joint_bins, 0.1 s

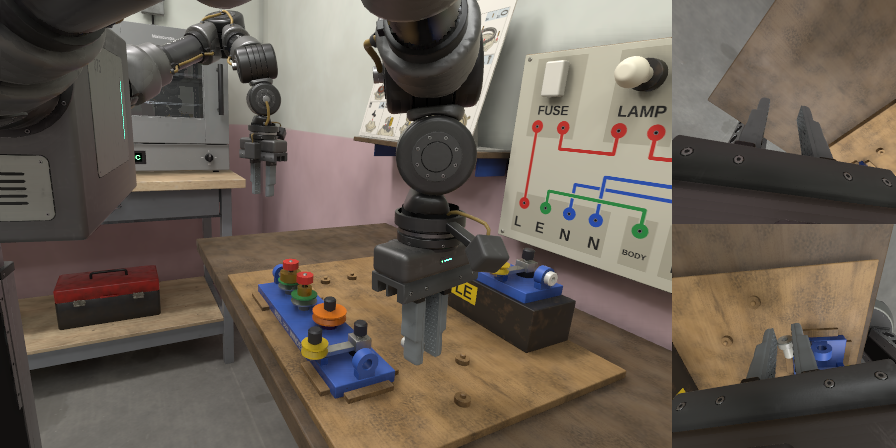R joints 112 46 -121 114 -71 5 47, 487 -343 77, 5 -3 -100, -95 -32 -4, 18. L joints 126 42 -124 137 -66 12 -141, 390 284 135, 0 0 -100, 63 -77 0, 33. Torso joints 718. Camera 271 -692 316, 29 92 -26, 96 -29 5

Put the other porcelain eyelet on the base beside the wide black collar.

126 133 128 135 129 125 138 0 128 128 128 128 128 128 128 78 128
